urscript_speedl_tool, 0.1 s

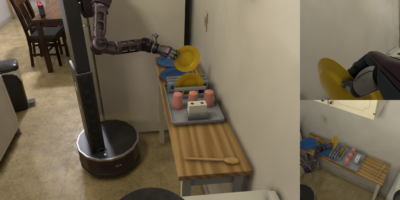R 132 637 1467, 83 53 18, 41 -35 -84, 0, tips 15 34 103, 18 45 105, 6 42 104, -10 39 102, -23 42 92. Base. Camera 871, -2 54 84, 100 4 0

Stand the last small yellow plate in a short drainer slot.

speedl(in_tool([-0.084, 0.198, -0.020, -0.05, -0.13, 0.65]), a=5)
rq_move(255)
set_thumb([0.000, 0.000, 0.000])
set_index([0.000, 0.000, 0.000])
set_middle([0.000, 0.000, 0.000])
set_ring([0.000, 0.000, 0.000])
set_little([0.000, 0.000, 0.000])
set_base([0.000, 0.000, 0.00])
